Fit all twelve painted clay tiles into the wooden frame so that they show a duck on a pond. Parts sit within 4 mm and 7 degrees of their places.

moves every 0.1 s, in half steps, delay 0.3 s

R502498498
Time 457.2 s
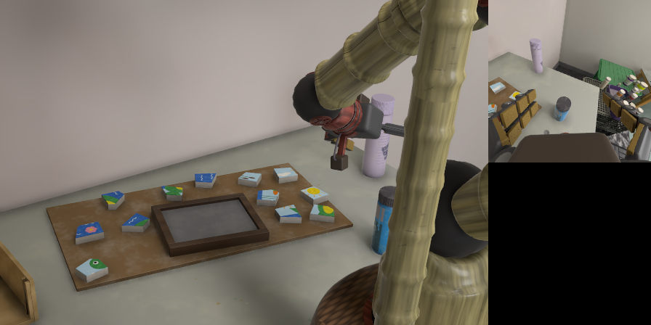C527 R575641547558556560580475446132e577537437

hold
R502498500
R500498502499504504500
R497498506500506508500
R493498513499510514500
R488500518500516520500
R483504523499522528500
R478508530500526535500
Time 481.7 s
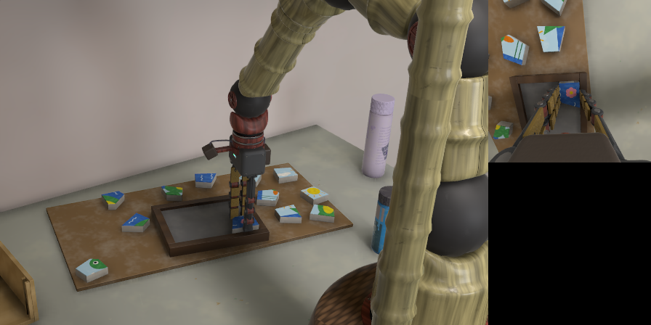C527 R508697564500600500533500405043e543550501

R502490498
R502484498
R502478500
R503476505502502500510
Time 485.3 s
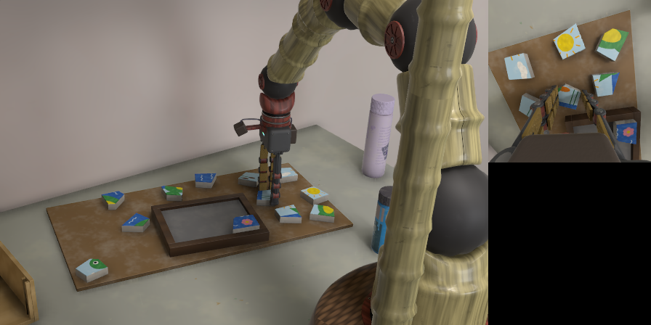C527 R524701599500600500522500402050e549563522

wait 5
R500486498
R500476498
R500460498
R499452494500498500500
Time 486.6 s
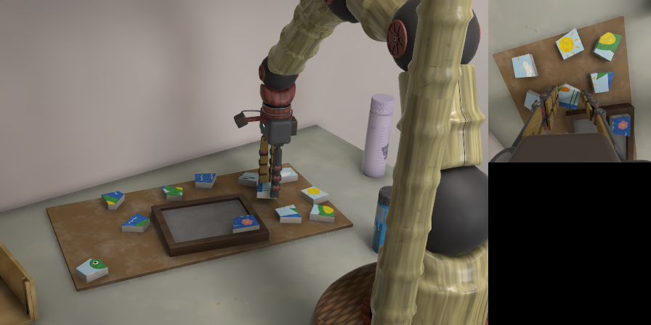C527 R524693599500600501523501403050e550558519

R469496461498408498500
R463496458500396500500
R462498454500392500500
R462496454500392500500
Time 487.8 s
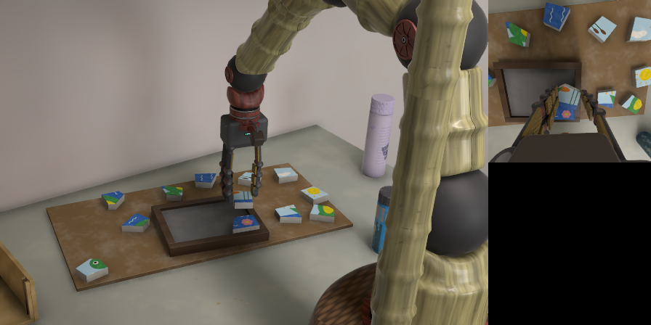C527 R505690578500600500587500549050e541551507

R502502498
R502502498
hold
R500498498
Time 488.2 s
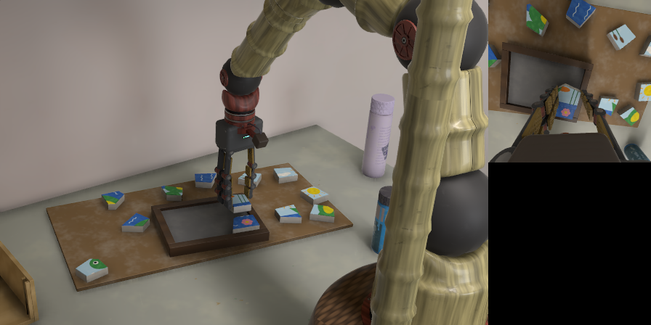C527 R504691577500600500581500559050e540551508

hold
hold
hold
hold
hold
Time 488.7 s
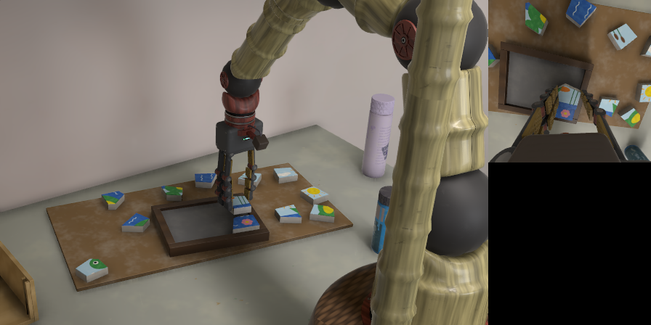C527 R504692577500600500581500558050e540551508

R502498498
R505500497
R505502497
R503504496
R500506498
R500508498
R500508498
R501508496
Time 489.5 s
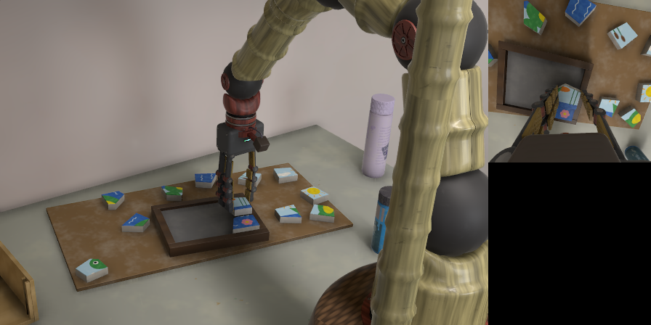C527 R505693577500600500581500558050e540552508

R502508498
R502506498
R504504499
R502502498
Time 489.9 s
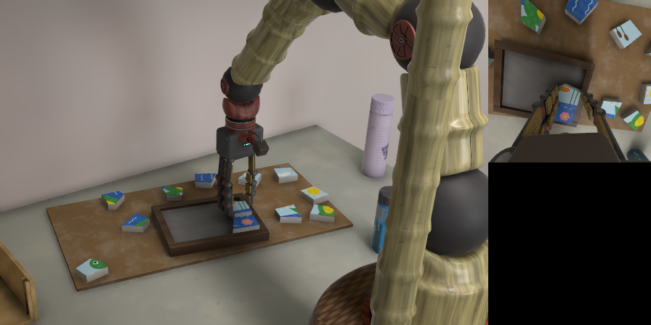C527 R505696577500600500581500558050e540554509

R500496498
R500496498
hold
hold
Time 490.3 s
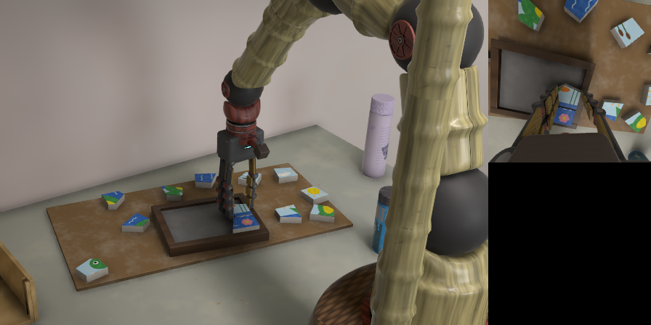C527 R505697577500600500581500558050e540554510

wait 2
R503496496
R503496496500500500510
R501496496500500500504
hold
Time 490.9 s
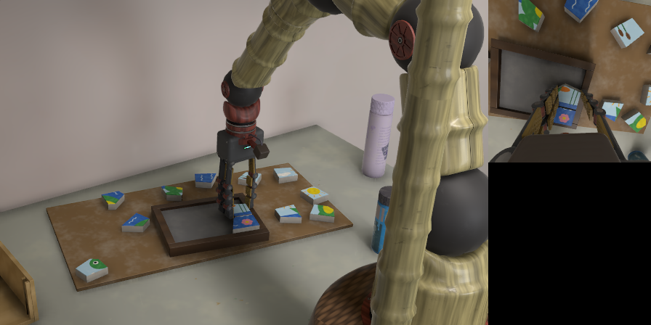C527 R505697577500600500581500558050e540554509

R500490498
R502482498
R502476498502498500500
R508474502500494500504
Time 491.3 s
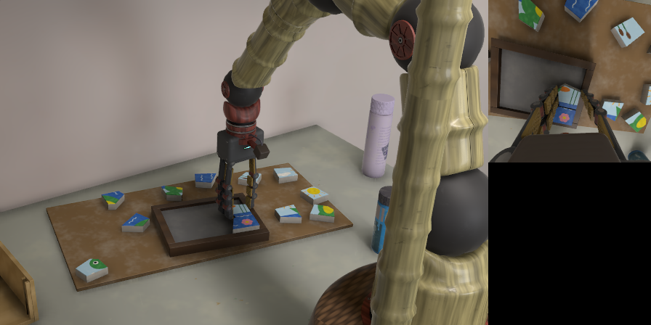C527 R505696577500600500581500558054e540554509

R528480513500474500500
R551488530500450500500
R579496544500422500500
R599496556500404498500
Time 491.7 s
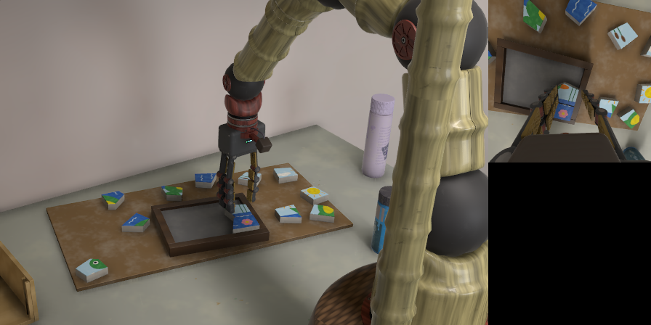C527 R507692578500600500576500565054e542551508

R607498559500398498500
R604500561500398498500
R604504561502396498500
R603508558502396498500
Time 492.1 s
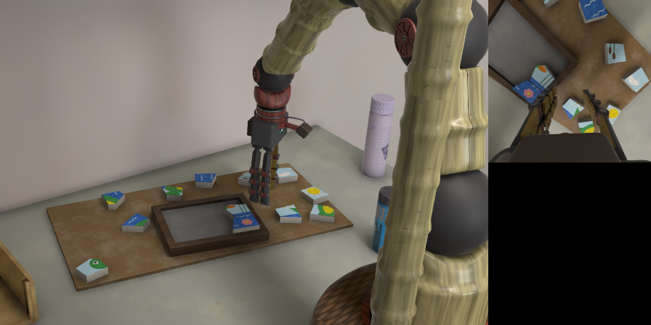C527 R526692589499600500523500597058e551552514

R585508547502414498500
R557506531503442496500
R528506513503470496500
R507502503502488498500
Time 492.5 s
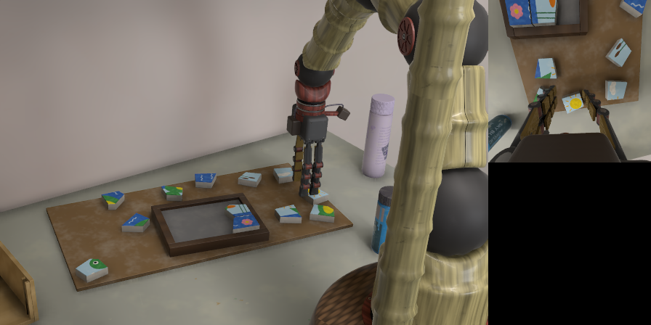C527 R546694602499600499454500589058e561557522

hold
hold
hold
R500502498
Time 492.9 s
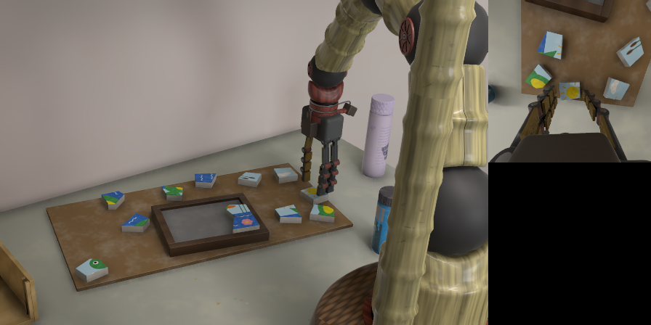C527 R550695604500600500442500581058e562558523

R500506498
R498514498
R498518498
R501518496
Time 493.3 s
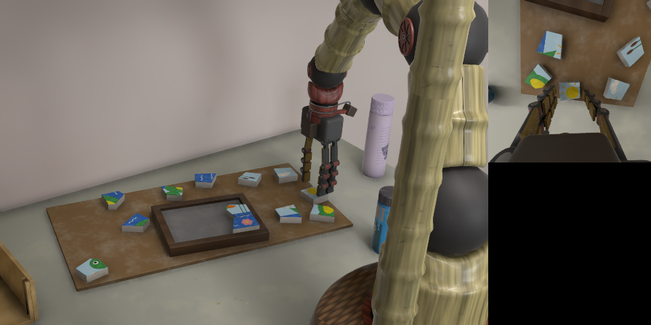C527 R550696604500600500442500582058e562559524

R501510496
R501502496
hold
R499498496500500500487
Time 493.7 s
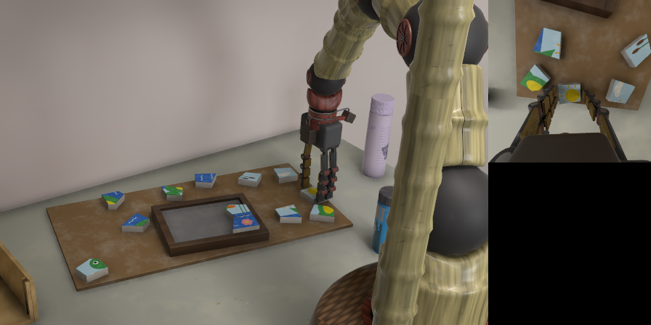C527 R550700604500600500442500582058e562561525

hold
R500496498
hold
hold
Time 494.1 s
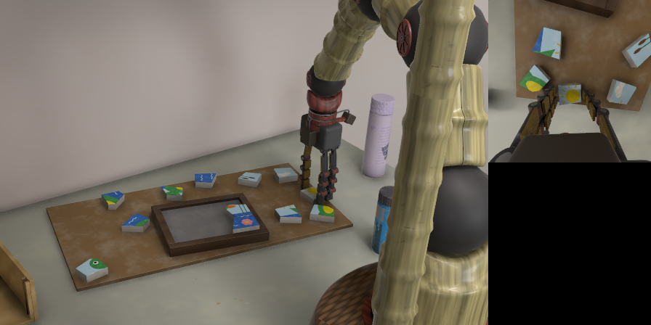C527 R550701604500600500442500582058e562562525

hold
hold
hold
R499496496500500500494
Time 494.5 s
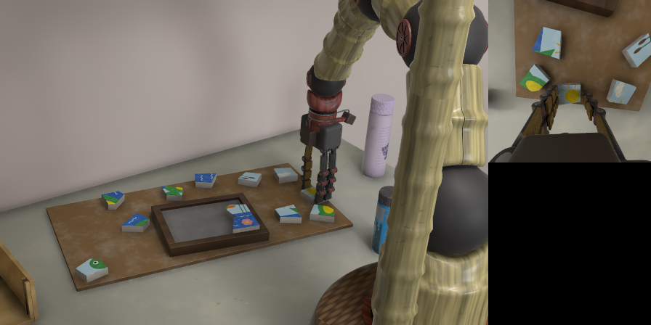C527 R550701604500600500442500582049e562562525

hold
hold
R500496498
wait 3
R501488496
R501476496
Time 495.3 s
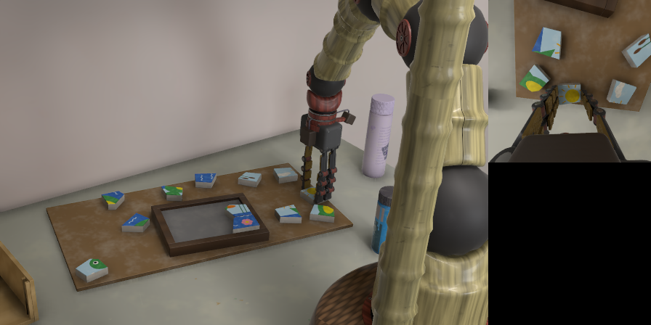C527 R550701604500600500442500582049e562562525

R500460498
R499452496
R493454495500504500500
R483462491500510500500
R463478483500524500500
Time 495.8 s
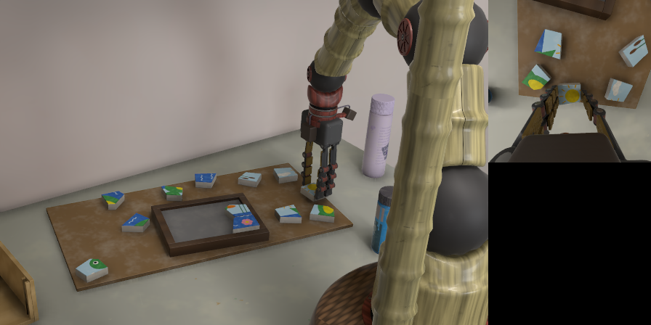C527 R550696604500600500442500582049e562558523

R439490476500540500500
R413498465500556500500
R394496459500568500500
R383494453500576502500
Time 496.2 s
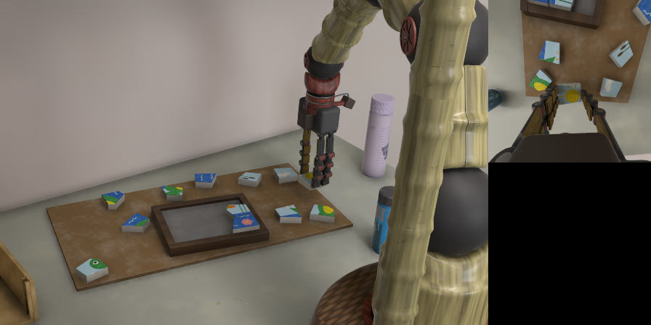C527 R545689602500600500453499588049e559554520

R381496453500578502500
R381496453500580502500
R381496453500580502500
R379496452499580504500
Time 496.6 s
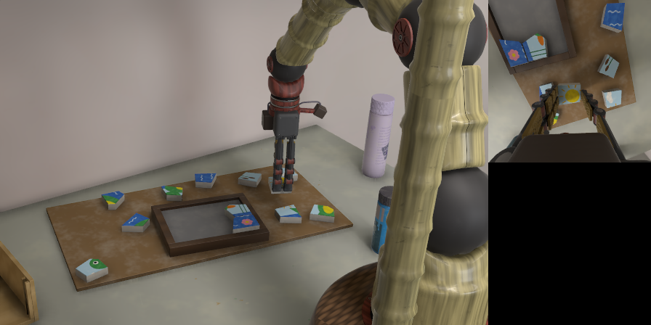C527 R522690594501600500501500600049e547553516

R379498452499580504500
R383496453500578502500
R390496457500574502500
R405496464502564502500
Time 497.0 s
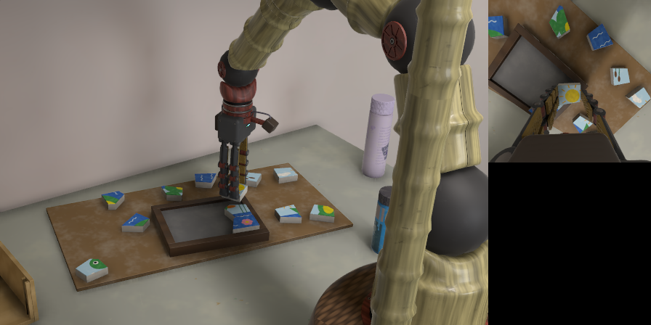C527 R497690585501600500556499583049e534554512

R428500470500550502500
R455498481499532504500
R478500490499518504500
R494502497500508502500
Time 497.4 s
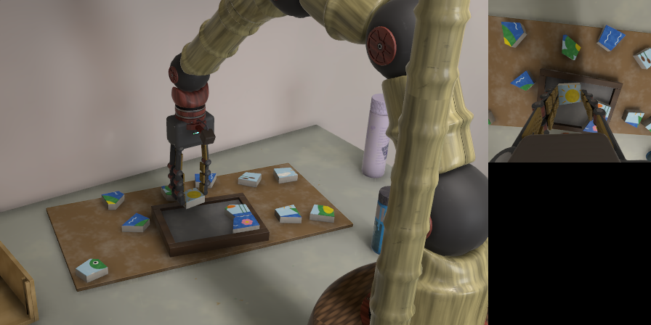C527 R475690576501600500589499546049e524557508

R502502500
R502502500
hold
R502500498
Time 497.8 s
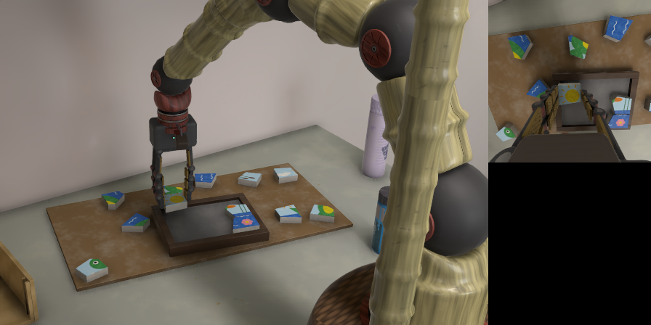C527 R470691574500600500594500535049e522558508

hold
hold
hold
hold
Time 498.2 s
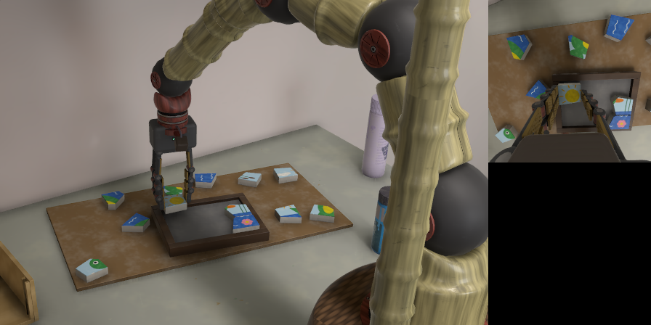C527 R470692574500600500594500535049e522558508

hold
hold
R504496501
hold
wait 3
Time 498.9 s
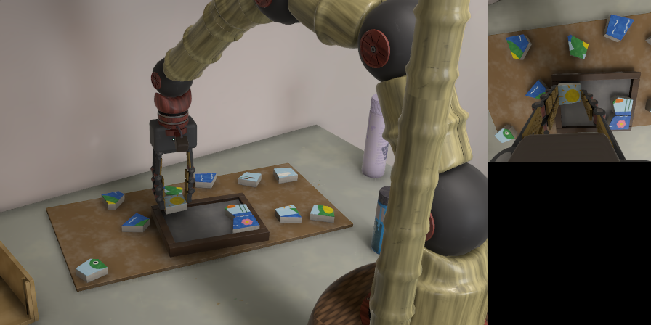C527 R470692575500600500594500535049e522558508

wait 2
R502498498
R503498496
R503502496
R503504496
R502508498
R502508498
R502508498
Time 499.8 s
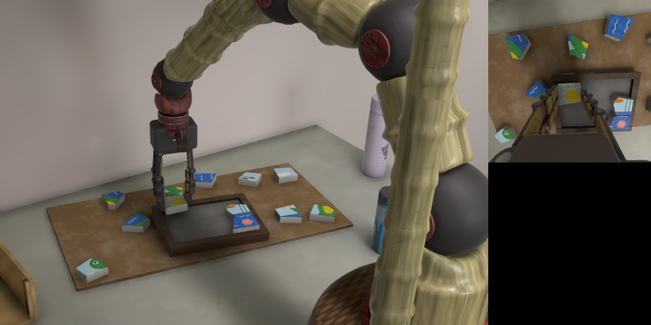C527 R470693574500600500594500535049e522559509

R502508500
R502506500
R500504500
R498504500
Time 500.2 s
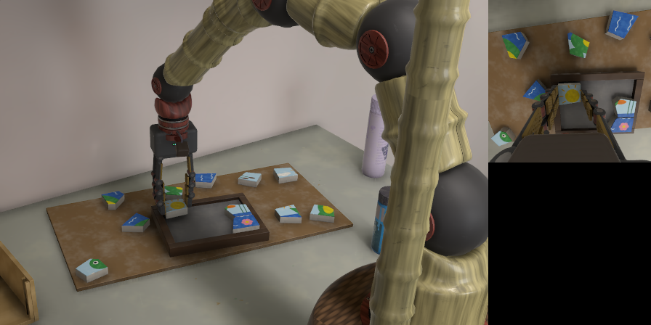C527 R470695574500600500594500535049e521560509

R500504500
R502496498
R502496498
hold
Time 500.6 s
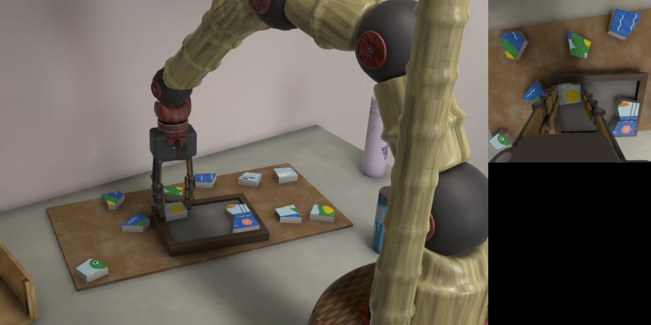C527 R470697574501600500594500535049e521561510

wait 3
R502496498500500500510
R502496500500500500504
hold
R502492498
R502486498
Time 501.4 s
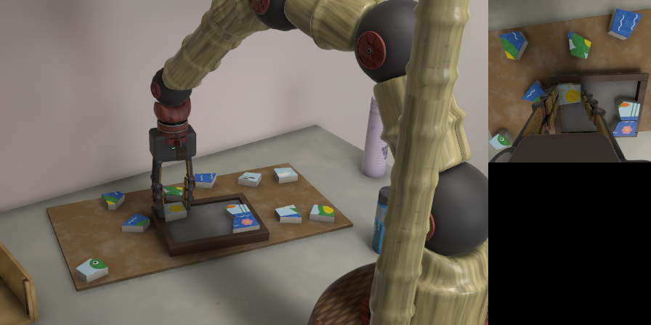C527 R470697574500600500594500535049e521561510

R502478498
R500474500
R482476509500498500500
R453484520500494500500
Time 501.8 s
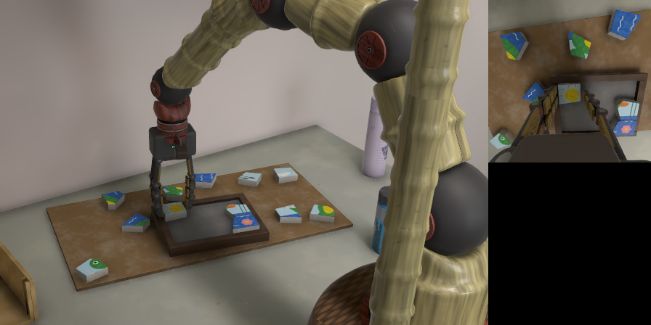C527 R469695575500600500594500535053e521560509

R425496532500490500500
R405502541500488500503
R398504546500486500500
R398504546502486502500
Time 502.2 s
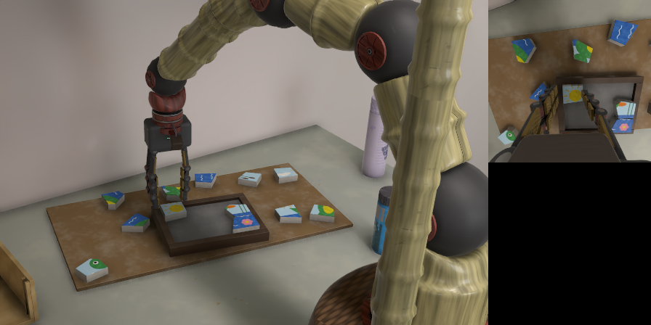C527 R463691578500600500593500538053e517564511

R414506536502488502500
R438506527502492502500
R467504514502494502500
R491502506
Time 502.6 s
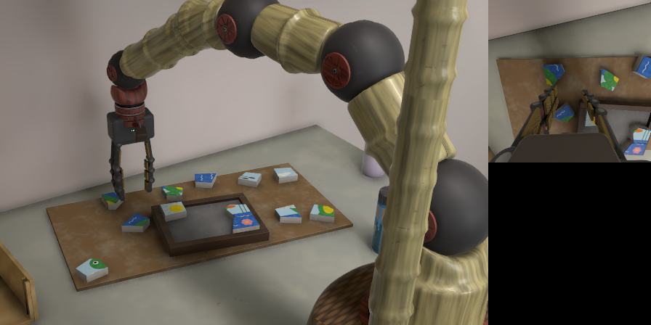C527 R441693588501600499589499546054e505581517

hold
hold
hold
R502498498
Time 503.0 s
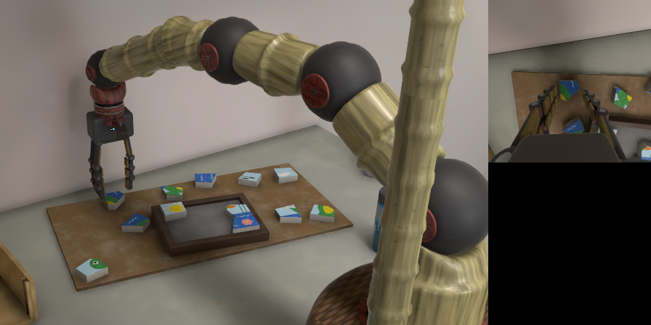C527 R434695590501600500587500550056e502587518

hold
R502500498
R504504499
R504512499
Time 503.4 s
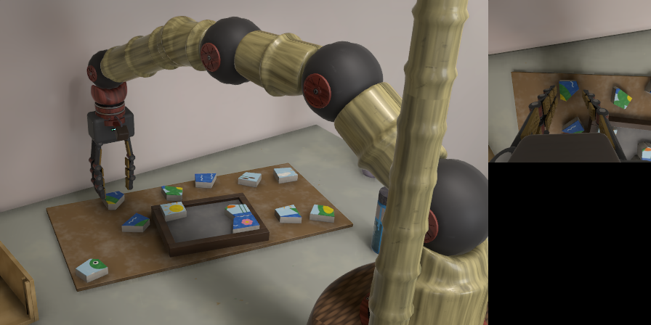C527 R434695590500600500587500549056e502587518

R504518499
R504518499
R504512499
R504506499
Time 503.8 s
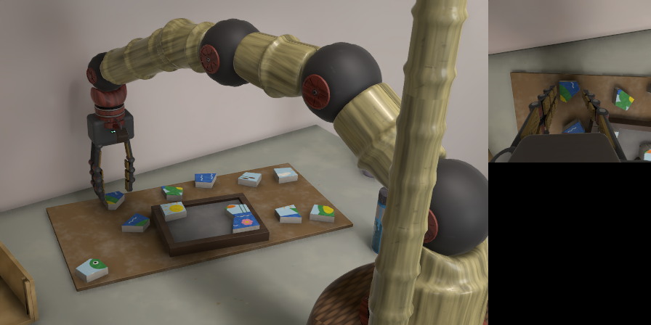C527 R434698590500600500587500549056e502589519

hold
hold
R504496499500500500487
hold
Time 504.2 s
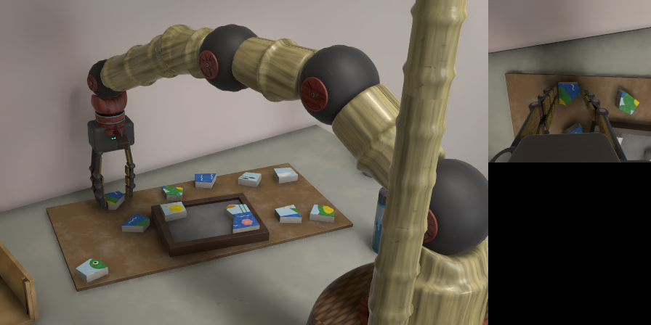C527 R434701590500600500587500549056e502591519

hold
hold
hold
hold
hold
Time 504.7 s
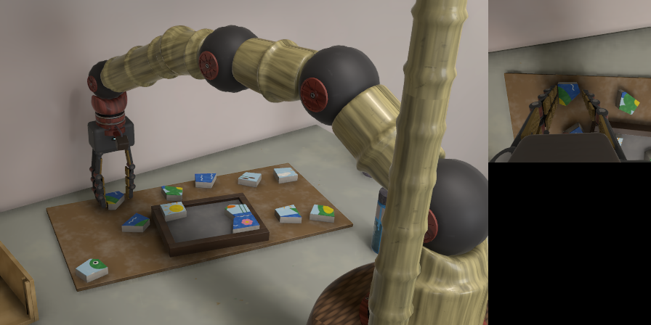C527 R434701590500600500587500549050e502591519

R502496498500500502494
hold
hold
R504486499
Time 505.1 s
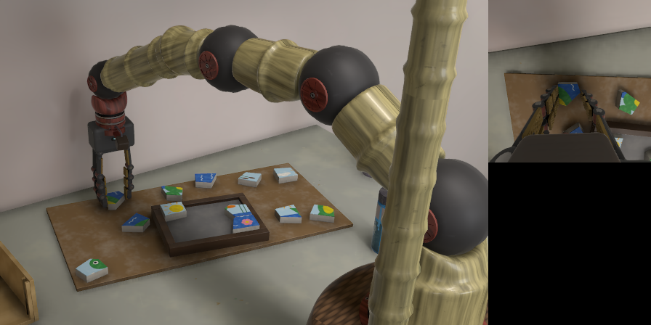C527 R434701590500600500587500549048e502591519

R504476499
R504460499
R507452497
R513450494500508500500
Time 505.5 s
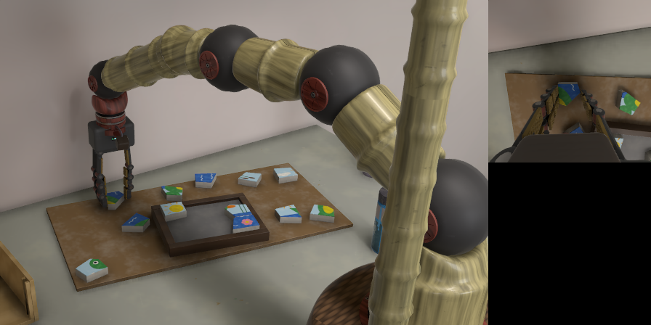C527 R434700590500600500587500549048e502589519

R527460487500522500500
R554476474500550500500
R583490461500574500500
R605496449498594500500
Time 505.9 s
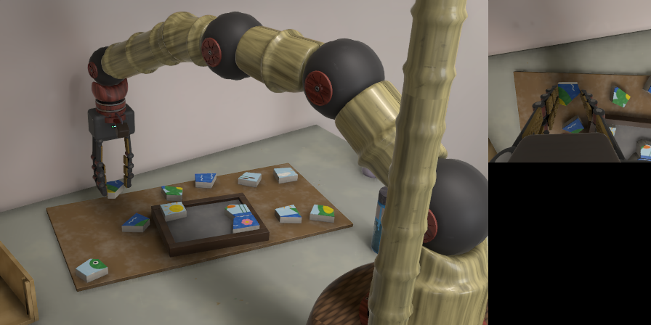C527 R435691590500600500589500546048e504581517

R617494443498606500500
R621496442498612500500
R621498442498614500500
R621498444498614500500
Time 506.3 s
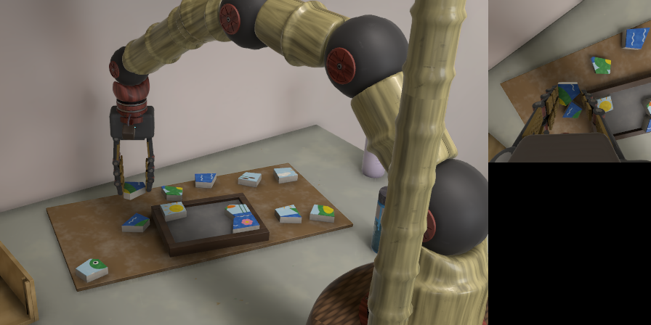C527 R453690581500600501600500490048e515563511

R619498443498612500500
R608498447498602500500
R592498454498588500500
R565500470498562500500
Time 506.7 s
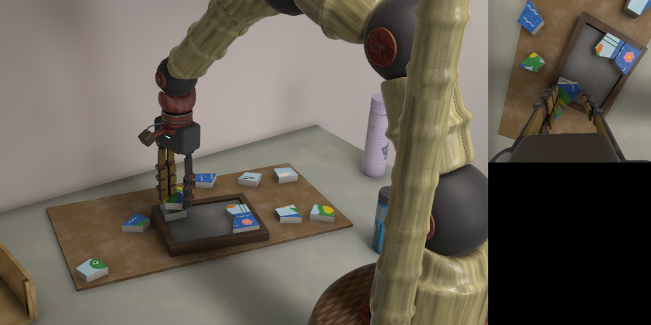C527 R478690569500600501560501420048e529550504

R538502481498536500500
R516504493498516498500
Re500514498
R500502498
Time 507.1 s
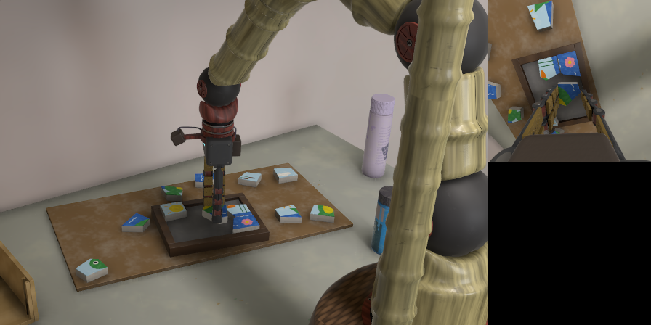C527 R495690560499600500509500400048e536544500

R500500498
R503500496
hold
hold
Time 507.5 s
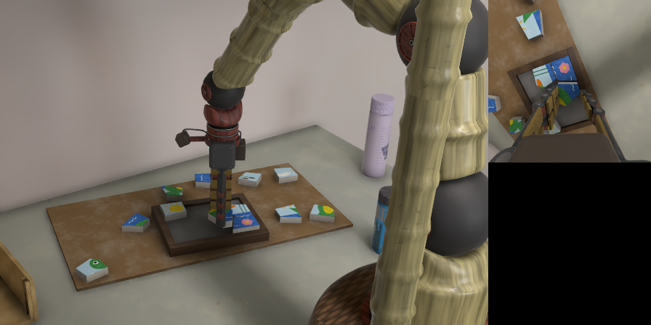C527 R496691560500600500504500400048e536545500

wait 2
R502498498502500500500
hold
R502496498
hold
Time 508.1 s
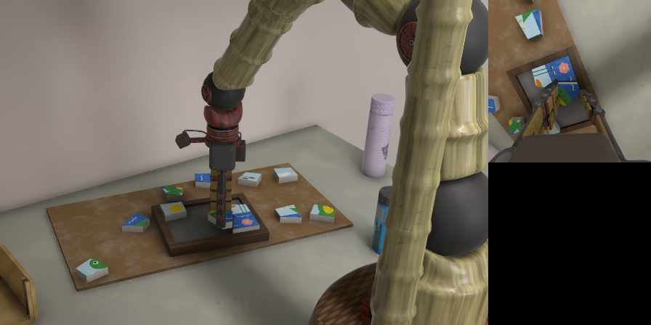C527 R496692560500600500505500400048e536546500

hold
hold
R500500500
R498502500500500502500
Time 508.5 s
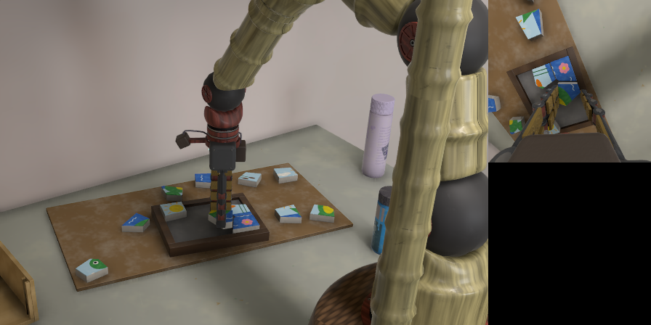C527 R496692560500600501505501400048e536545499

R498504500
R500506500
R502508498
R502508498
R502508498
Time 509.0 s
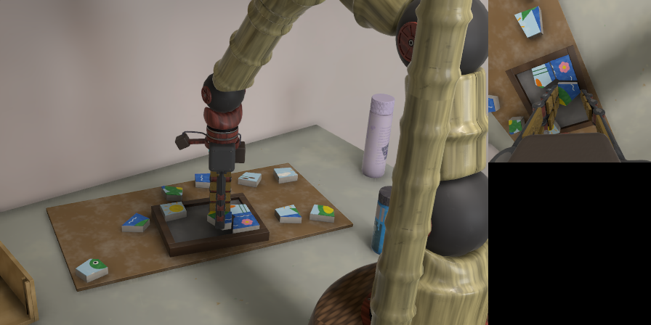C527 R495693560500600500505500400048e536547500

R502508498
R503506496
R503504496
R503504496
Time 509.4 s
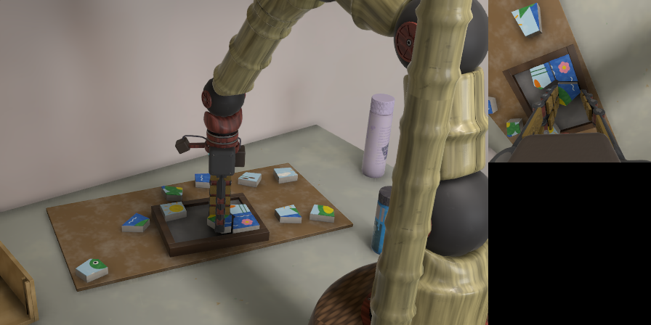C527 R496695560500600500505500400048e535548501

R502504498
R502496498
hold
hold
